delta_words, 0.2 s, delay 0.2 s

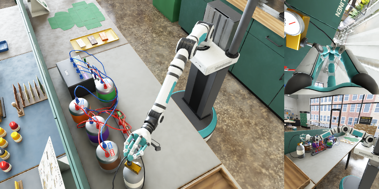R -60 961 416, -50 0 -86, -41 -88 23, 10, tips 0 -12 147, 5 -2 144, 9 8 147, -9 12 148, -15 -4 147. Base. Camera 1285, 0 78 63, 100 0 0

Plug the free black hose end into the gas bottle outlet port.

R right 1 down 14 away 2 close 10t500505498i499501500m494497497r505494496l508502497 B500500500
